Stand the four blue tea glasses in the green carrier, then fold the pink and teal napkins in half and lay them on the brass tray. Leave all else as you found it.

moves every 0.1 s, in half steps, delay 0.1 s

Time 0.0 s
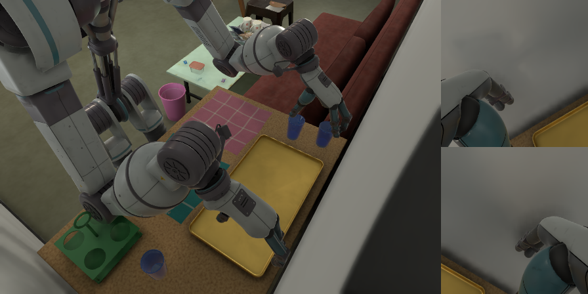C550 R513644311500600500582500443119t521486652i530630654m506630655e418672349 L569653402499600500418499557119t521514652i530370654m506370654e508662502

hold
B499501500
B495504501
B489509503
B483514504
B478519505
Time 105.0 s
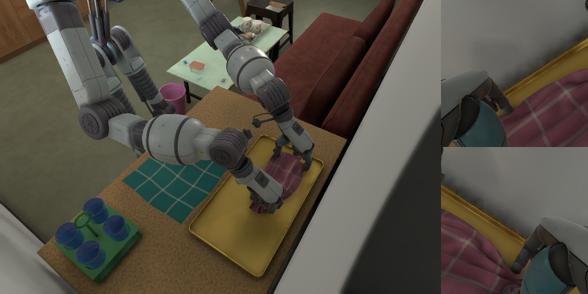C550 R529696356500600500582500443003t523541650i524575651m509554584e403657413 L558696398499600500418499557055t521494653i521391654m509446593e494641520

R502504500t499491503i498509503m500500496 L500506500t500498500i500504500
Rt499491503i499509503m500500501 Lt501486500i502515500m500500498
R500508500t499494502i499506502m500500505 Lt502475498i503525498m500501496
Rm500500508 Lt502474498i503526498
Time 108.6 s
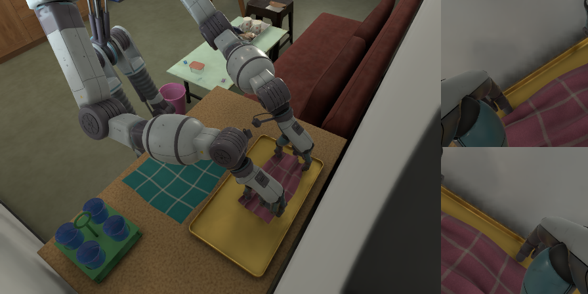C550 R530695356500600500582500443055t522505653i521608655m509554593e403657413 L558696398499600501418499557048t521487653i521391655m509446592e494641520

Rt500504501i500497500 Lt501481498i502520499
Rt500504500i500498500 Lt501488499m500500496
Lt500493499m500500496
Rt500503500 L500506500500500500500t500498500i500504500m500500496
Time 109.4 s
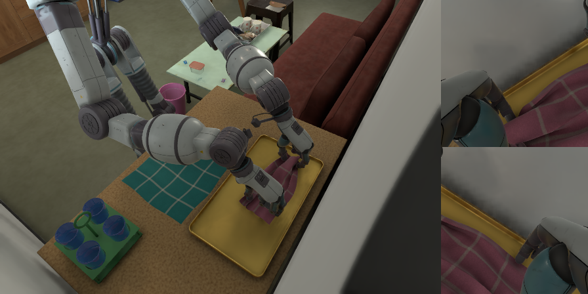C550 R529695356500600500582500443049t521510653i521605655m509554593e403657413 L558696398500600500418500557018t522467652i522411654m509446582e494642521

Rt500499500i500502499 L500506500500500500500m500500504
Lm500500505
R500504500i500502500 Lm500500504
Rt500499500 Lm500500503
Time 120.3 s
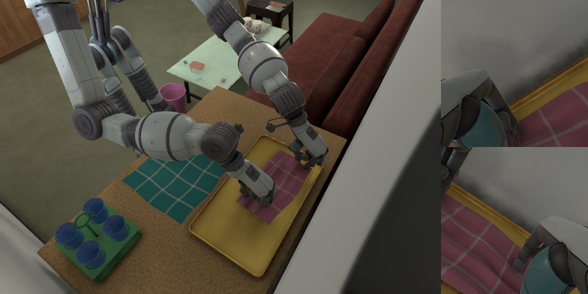C550 R523695360500600500582500443026t522526653i522590654m509554593e397659415 L568696393500600500418500557000t529445600i526438654m508446593e503629514

L493504505i500502499
L490504510i501505499
Ri499500501 L488504512
L486502513i500500499
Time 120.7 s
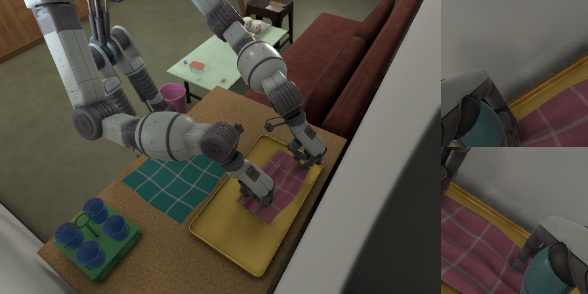C550 R523695360500600500582500443026t521526653i522590654m509554593e397659415 L567696394500600500418500557000t529445600i526439654m508446593e503630516

L486502513i500503498
L486502511i500503499
L487502508i500500501
R500504500 L493502505i499495502
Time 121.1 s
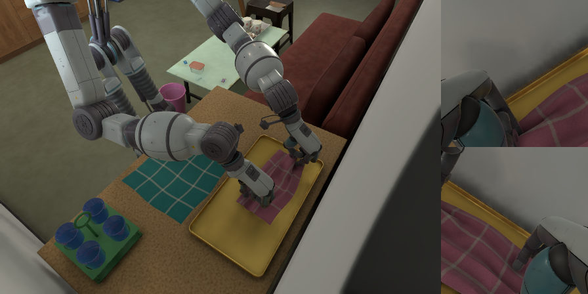C550 R523695360500600500582500443026t521526653i522590655m509554593e397659415 L564697396500600500418500557000t529445600i526443652m508446593e503633520

Ri500500499 Li500499500
Li500499500
hold
Ri499501500
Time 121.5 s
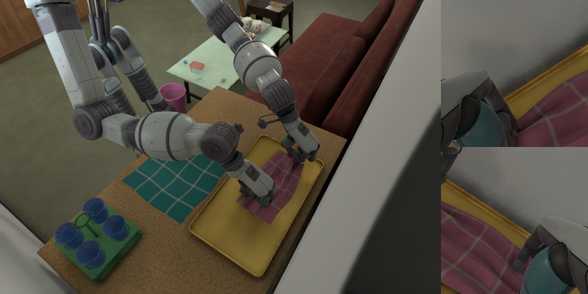C550 R523695360500600500582500443026t521526653i522590655m509554593e397659415 L563697397500600500418500557000t529446600i526441653m508446593e502634521

Rt501500500 L502494500i499498501
L502478500
L500462500i500499500
L490456502i500501500
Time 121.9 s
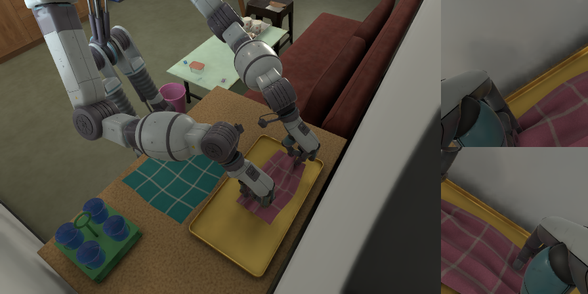C550 R523695360500600500582500443026t521526653i522590655m509554593e397659415 L563695397500600500418500557000t529446600i526439654m508446593e503634521

L481464505
L475478506i500501500
L477490506
L486496502
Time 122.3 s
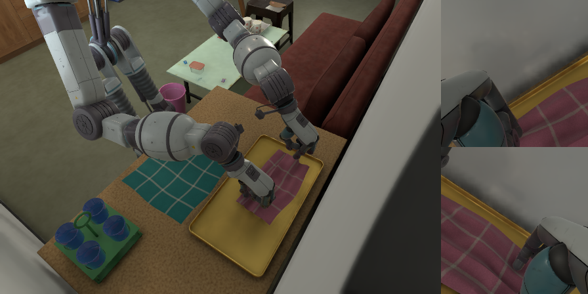C550 R523695360500600500582500443026t522526653i522590655m509554593e397659415 L560688398500600500418500557000t529445600i526440654m508446593e504634524

hold
hold
hold
hold
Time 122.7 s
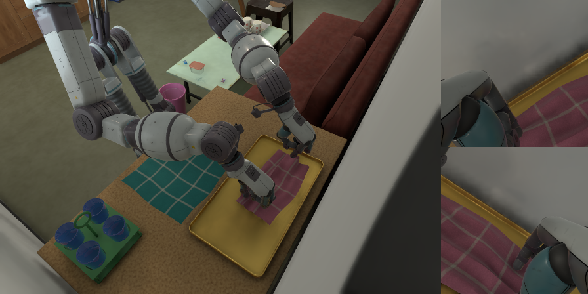C550 R523695360500600500582500443026t522526653i522590655m509554593e397659415 L558687399500600500418500557000t529445600i526440654m508446593e504635525

L500514502
L498526502
L493532505
L491528508e498510511
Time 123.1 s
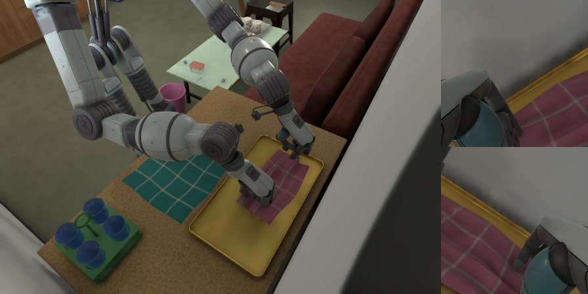C550 R523695360500600500582500443026t522526653i522590655m509554593e397659415 L557690399500600500418500557000t529445600i526440654m508446593e503636525

L486524513
L482518515
L476512516
L476508516
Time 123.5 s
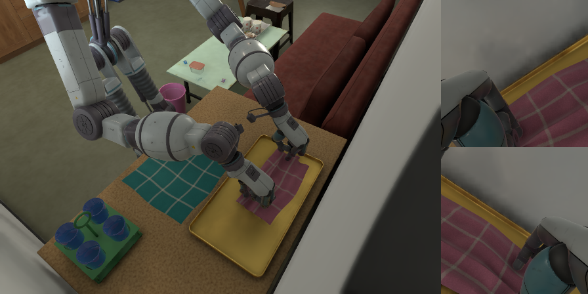C550 R523695360500600500582500443026t522526653i522590655m509554593e397659415 L554694402500600500418500557000t529445600i526440654m508446593e502639528

L476504516
L477502518
L477504518500500502500
L480502514
